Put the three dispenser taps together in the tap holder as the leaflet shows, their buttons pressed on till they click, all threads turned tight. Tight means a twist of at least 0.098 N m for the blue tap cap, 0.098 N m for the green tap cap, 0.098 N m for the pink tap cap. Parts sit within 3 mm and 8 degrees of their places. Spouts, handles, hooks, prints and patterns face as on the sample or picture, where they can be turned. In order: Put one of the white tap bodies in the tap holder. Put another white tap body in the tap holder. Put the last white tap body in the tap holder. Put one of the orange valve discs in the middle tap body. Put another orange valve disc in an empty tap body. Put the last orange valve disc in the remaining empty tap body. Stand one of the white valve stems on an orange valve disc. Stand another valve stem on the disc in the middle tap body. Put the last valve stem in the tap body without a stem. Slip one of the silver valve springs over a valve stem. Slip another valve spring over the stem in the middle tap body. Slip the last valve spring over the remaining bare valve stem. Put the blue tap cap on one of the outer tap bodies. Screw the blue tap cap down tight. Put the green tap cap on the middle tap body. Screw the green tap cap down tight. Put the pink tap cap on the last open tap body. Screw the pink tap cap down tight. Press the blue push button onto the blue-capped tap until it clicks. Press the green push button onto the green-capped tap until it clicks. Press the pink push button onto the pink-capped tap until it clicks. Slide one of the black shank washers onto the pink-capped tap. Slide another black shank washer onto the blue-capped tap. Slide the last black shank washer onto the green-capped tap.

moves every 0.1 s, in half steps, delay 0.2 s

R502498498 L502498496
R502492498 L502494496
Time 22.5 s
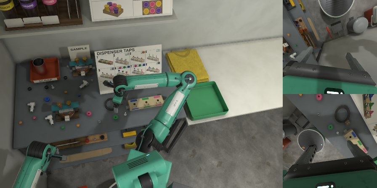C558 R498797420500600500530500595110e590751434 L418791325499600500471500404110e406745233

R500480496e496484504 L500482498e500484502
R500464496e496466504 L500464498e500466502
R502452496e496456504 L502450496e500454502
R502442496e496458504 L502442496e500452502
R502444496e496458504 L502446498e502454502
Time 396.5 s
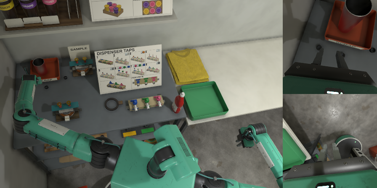C558 R683817371500600500501500400017e700755279 L344840474476585547592505538041e389757368

L464524502508488499500
L480520500506492499500
L492512497502494498500
L498504498
L502500498
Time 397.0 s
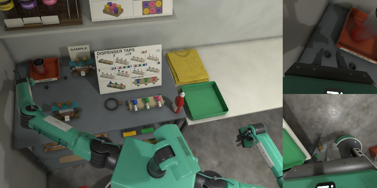C558 R683817371500600500501500400017e700755279 L334846475473582550588500547041e392761374

hold
hold
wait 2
L502496498
L504496496
hold
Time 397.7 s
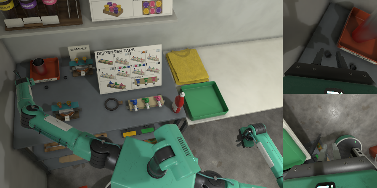C558 R683817371500600500501500400017e700755279 L334846475473582550588500548041e392761374

hold
L502498498
hold
L500502498
L500510496
L498518496
L498526496
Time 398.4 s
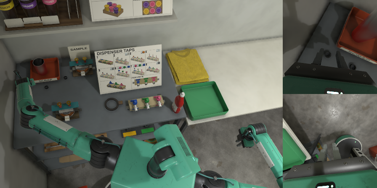C558 R683817371500600500501500400017e700755279 L335847475473582550588500548041e392762374

L498528496
L500526496
L500518496
L500512498
L500508498
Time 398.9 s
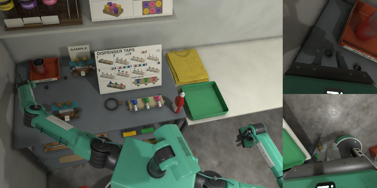C558 R683817371500600500501500400017e700755279 L334854474473582550588500548041e394766377

L502506498
hold
hold
L500496498502500500475
hold
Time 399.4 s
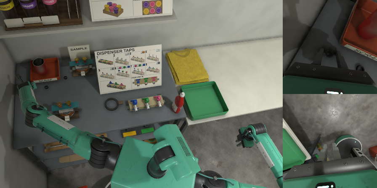C558 R683817371500600500501500400017e700755279 L335856474473582550588500548041e395767378

hold
hold
hold
hold
L500484498
L502470496500502502500
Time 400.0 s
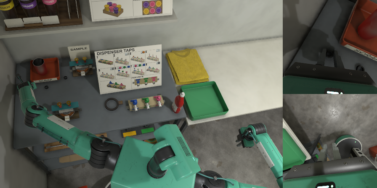C558 R683817371500600500501500400017e700755279 L334856474473582551588500548024e395767378

L515450494497512508500
L531434493497520512500
L554426488494528515500
L574432484494532519500
L589440482494534519500
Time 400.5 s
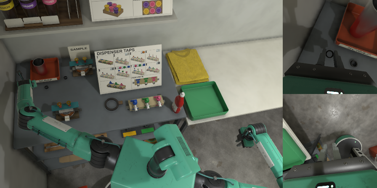C558 R683817371500600500501500400017e700755279 L340843473473581552593508536024e389757368

L595448482494534519500
L598456483494534521500
L601464481494534521500
L603468479494534521500
L601470479494534521500
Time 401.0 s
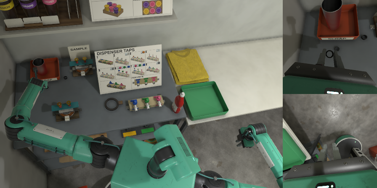C558 R683817371500600500501500400017e700755279 L365831469473579555596528506024e384750353

L603474481494534521500e494498481
L603476481494532521500
L603478481496532522500
L603482479495532524500
L603482479495532524500
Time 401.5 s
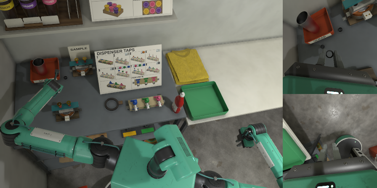C558 R683817371500600500501500400017e700755279 L391824465475577559586546477024e383749348

L603484479493532523500
L603486479493532523500
L605488481493532523500
L605490481495530524500
L603490481495530524500
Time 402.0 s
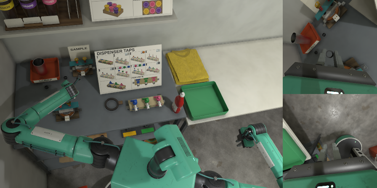C558 R683817371500600500501500400017e700755279 L419820460475574562563561452024e383749352

L603492479495530526500
L603494479495530526500
L605494481495530526500
L605494481495530526500
L605496479495530526500e536524578
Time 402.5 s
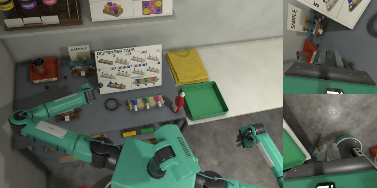C558 R683818371500600500501500400017e700755279 L446819455476571566532570436024e387755365

L603500479495530526500
L602498483495530526500
L603502481495530528500
L603502481495528528500
L603506479495528528500e579528591
